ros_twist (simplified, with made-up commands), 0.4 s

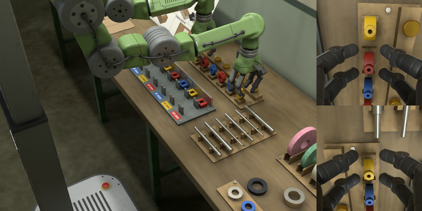R 599 -269 79, -1 0 -100, -100 0 1, 26, tips 18 -21 147, 18 21 147, -18 21 147, -18 -21 147. L 600 0 82, 0 0 -100, 100 0 0, 27, tips 18 21 147, 18 -22 147, -18 -22 147, -18 22 147. Base. Camera -182 -1154 1001, 34 68 -65, 88 -48 -4

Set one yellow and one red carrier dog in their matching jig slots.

right_twist: {linear: {x: 0.000, y: 0.001, z: -0.034}, angular: {x: 0.00, y: 0.00, z: 0.00}}
right_gripper: {position: 0.011}
right_thumb: {thumb_x: 0.000, thumb_y: 0.018, thumb_z: 0.000}
right_index: {index_x: 0.000, index_y: -0.021, index_z: 0.000}
right_middle: {middle_x: 0.000, middle_y: -0.021, middle_z: 0.000}
right_ring: {ring_x: 0.000, ring_y: 0.021, ring_z: 0.000}
left_twist: {linear: {x: 0.002, y: 0.000, z: -0.034}, angular: {x: 0.00, y: 0.00, z: 0.00}}
left_gripper: {position: 0.012}
left_thumb: {thumb_x: 0.000, thumb_y: -0.018, thumb_z: 0.000}
left_index: {index_x: 0.000, index_y: 0.018, index_z: 0.000}
left_middle: {middle_x: 0.000, middle_y: 0.018, middle_z: 0.000}
left_ring: {ring_x: 0.000, ring_y: -0.018, ring_z: 0.000}
cmd_vel: {linear: {x: 0.000, y: 0.000}, angular: {z: 0.000}}
